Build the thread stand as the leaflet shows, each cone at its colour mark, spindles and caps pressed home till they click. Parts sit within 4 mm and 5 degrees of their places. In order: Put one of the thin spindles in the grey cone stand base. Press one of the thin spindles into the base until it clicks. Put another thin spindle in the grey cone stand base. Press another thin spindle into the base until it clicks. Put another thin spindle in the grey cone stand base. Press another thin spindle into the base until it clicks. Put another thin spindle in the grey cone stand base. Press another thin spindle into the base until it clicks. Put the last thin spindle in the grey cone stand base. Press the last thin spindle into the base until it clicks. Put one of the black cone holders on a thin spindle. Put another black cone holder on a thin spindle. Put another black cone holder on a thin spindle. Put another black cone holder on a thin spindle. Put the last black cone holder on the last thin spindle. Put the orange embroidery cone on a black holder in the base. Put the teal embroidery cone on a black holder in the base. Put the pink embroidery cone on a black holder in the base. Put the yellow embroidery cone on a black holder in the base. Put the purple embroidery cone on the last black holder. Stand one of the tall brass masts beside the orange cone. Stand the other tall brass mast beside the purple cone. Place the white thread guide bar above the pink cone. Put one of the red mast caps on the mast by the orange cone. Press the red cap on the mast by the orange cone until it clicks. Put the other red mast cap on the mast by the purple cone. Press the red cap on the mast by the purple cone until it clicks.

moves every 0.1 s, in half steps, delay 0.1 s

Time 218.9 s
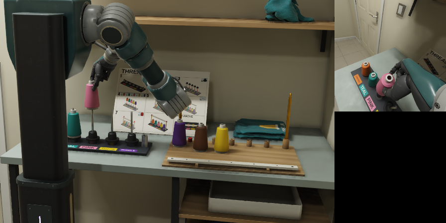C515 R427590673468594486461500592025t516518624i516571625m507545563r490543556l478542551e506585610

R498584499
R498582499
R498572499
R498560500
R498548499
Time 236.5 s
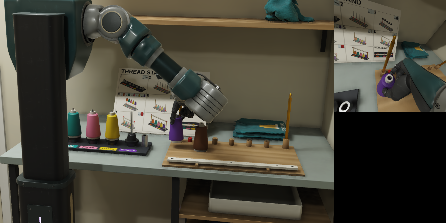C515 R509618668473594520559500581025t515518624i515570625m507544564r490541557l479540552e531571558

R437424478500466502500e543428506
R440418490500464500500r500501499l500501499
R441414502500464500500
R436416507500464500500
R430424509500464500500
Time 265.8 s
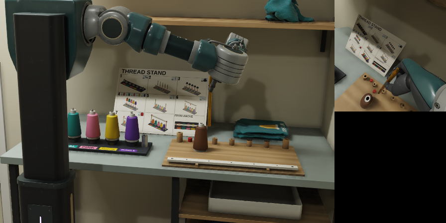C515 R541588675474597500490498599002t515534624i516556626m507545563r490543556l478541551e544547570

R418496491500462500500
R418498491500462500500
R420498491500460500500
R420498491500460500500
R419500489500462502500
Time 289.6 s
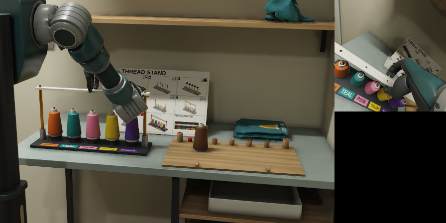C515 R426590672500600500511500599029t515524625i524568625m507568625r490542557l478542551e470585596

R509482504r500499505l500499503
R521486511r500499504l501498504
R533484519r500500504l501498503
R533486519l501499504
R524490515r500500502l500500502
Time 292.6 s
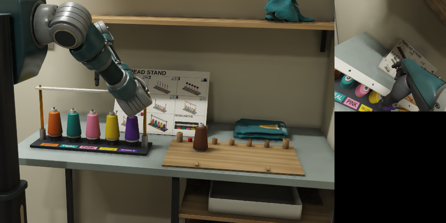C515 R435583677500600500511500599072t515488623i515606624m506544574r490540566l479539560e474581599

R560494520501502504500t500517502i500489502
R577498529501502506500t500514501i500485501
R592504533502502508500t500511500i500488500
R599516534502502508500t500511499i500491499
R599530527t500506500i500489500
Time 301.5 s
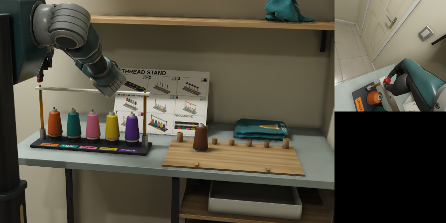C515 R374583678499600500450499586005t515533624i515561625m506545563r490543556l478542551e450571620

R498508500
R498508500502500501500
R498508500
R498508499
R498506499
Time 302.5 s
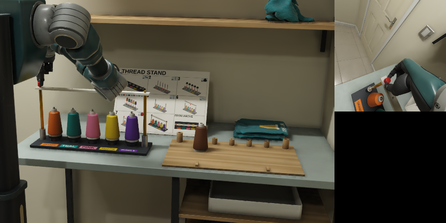C515 R374587679497600502450497586005t515533624i515561625m506545563r490543556l478542551e451574618

hold
hold
R498500499
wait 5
Rt500505499i501495499
R497502497t500501500i500499500
Rt500499500i500501500
R498500499t500498500i500501500
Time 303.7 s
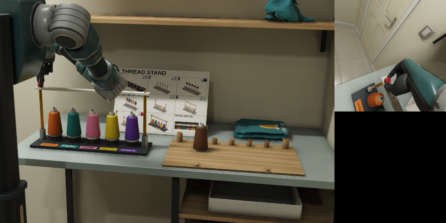C515 R374587679497600502450497586006t515533625i516561626m506545563r490543556l478542551e451574617

R498488499t500498500i500502500
R498472500t500497500i499502500
R492470508t500493500i499507500m500499503r500498502l500499502
R486478520t500492500i499508500m500498504r500499504l500499503
R484488527i500506500m500499508r500497505l501498506
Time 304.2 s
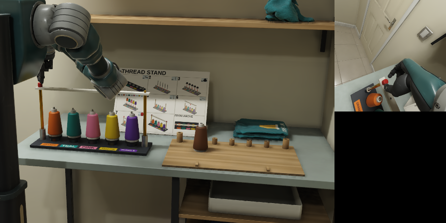C515 R373583680497600502450497586012t515528625i515565626m506545564r490542556l478541551e450572619

R486494526r500499506l500500504
R492500516l500500502
Rm500500502r500500504l500500502
Rm500500502r500500502
Rm500500502r500500502
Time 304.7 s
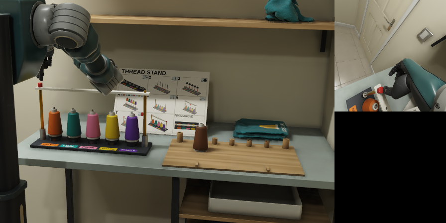C515 R371582685497600502450497586021t515522625i515571626m507544572r490540564l478540556e447569622

R497500497m500500502l500500502
R497504497r500500501
R497510497
R499514496l501499501
R500514498
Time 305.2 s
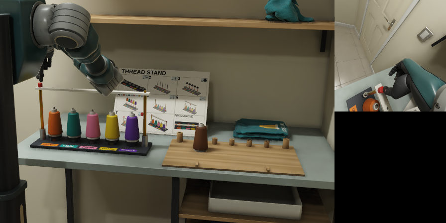C515 R371583685497600502450497586021t515522625i515571626m507543574r490540566l478540559e447570621

R500514498
R498520499
R498522499
hold
R500520498500500498500
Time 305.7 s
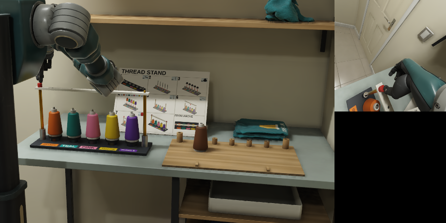C515 R371584685497600502450496586018t515524624i515571626m507543574r490540566l479539560e447570621

Rt500497500
R500516498t500499500i500498499
R500502498
R501488498t500500501
R506478499502506500500
R518476498502512500500
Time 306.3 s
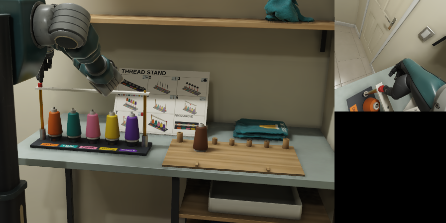C515 R371584685498600501450498586018t515524624i515570625m507543574r490540566l479539560e447570621

R541484498502516500500
R564492501500520500500
R588498506500524500500
R602502506500526500500
R611508506500528498500
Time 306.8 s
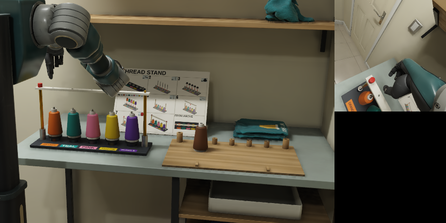C515 R385580686498600503464497593018t515524624i515570625m507543574r490540566l479539560e455570619

R611512506500528498500
R608516505499528496500e562502468
R608518505499528494500
R608524505499528494500
R606528503501530494500
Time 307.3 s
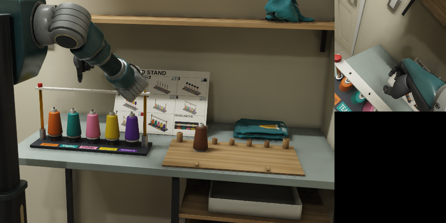C515 R415584688501600502489498599018t515524624i515570625m507543574r490540566l479539560e471572611

R606530503501530494500
R605530501498530492500
R605532501498530492500
R603532502498530492500
R605532499499530494500e534494469
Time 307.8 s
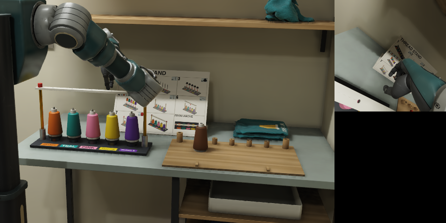C515 R441591688506600501514499599018t515524624i515570625m507543574r490540566l479539560e482573601

R605532499499530494500e532492472
R605532499499530494500e529494475
R604532497498528492500
R606532497497528495500
R606534497497528495500
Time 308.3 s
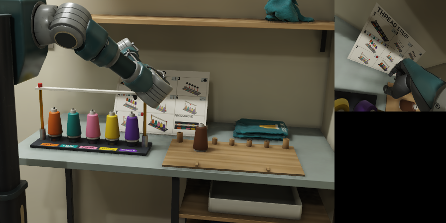C515 R473601688511599496542499591018t515524624i515570625m507543574r490540566l479539560e490572593

R604536495497528495500
R601538492497528495500
R600542488496526493500
R600546486496524493500
R597552483494524493500e506492499
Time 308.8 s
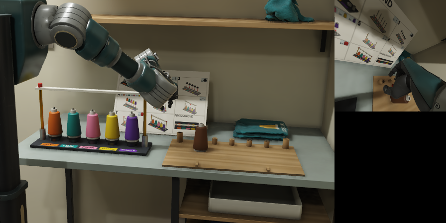C515 R502611686514598489563500577018t515524624i515570625m507543574r490540566l479539560e493571590

R591556478494522493500
R589560476494522493500
R584562473494522493500
R574560474494520493500
R562556477495518495500
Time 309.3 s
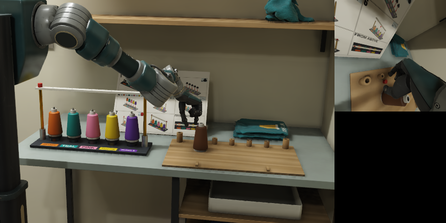C515 R527627680516597480578500562018t515524624i515570625m507543574r490540566l479539560e493570591

R541544482495518495500
R524530488495516497500
R509514494497508497500
hold
R497498497
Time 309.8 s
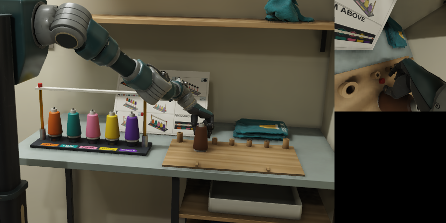C515 R538637676515595473586500551018t515524624i515570625m507543574r490540566l479539560e488570598

hold
R498500499
R496510499
R493520498
R495524495
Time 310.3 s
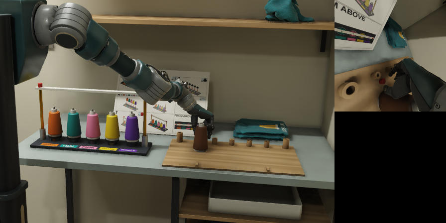C515 R538638676516595473586500551018t515524624i515570625m507543574r490540566l479539560e488570598

R497520497
R497510497
hold
hold
hold
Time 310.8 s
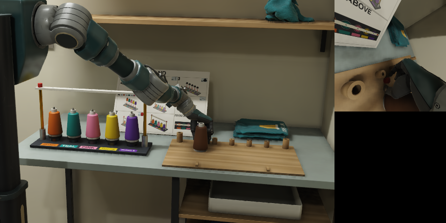C515 R538643676516595473586500551018t515524624i515570625m507543574r490540566l479539560e486571599

hold
hold
R497496497
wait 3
Rt500505500i500497500
R498500499
Rt500505500i500496500
Rt500505500i500496500
R497496497
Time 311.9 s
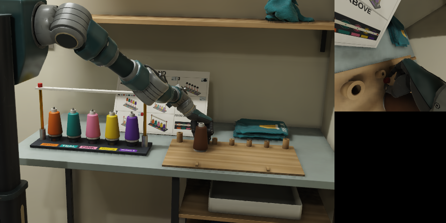C515 R538643676516595473586500551012t515528624i515567625m507543574r490540566l479539560e486571599

Rt500504500i500496500
Rt499504500i500496500
Rt499505500i500496500
Rt500502499i500498499
Rt501506498i501494498m500500498r500500498l500500498
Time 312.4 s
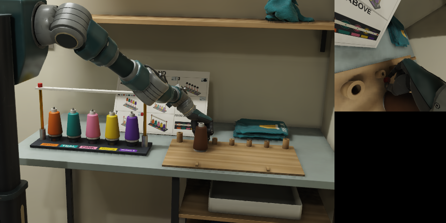C515 R538643676516595473586500551005t515533625i515563626m507543574r490540566l479539560e486571599

R497496497t502507497i501493498m500500497r500500497
R495482497500496500500t501508497i501493498m500500497l501500497
R494466499500490500500m500500497r500500497
R486444501502482500500i501493498m500500497r500500497l501500497
R476428502502476500500m500500497r500500497
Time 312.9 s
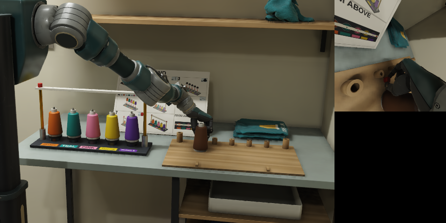C515 R538640676517595474584500554004t515535624i515562625m507544571r490540563l479539557e488571597

R459418500500470500500i501492498m500500497r500500497l500500498e543484457
R446412497500466500500m500500497r500500497l500500498
R435414493500466500500
R429418486499468502500m500500497r500501498l500501498
R426420483498468500500
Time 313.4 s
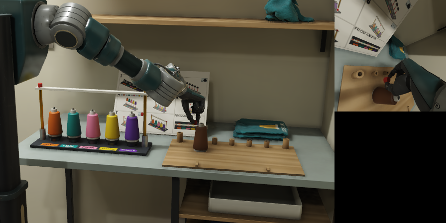C515 R527619677524595480567499574004t515534624i515562625m507544566r491540558l479539553e499568584

R425422481500468500500
R425422481500466500500m500501498r499501499l500501499
R427422479500466502500
R427422479499466502500
R427422479498466500500t501508498r500502499l500501499
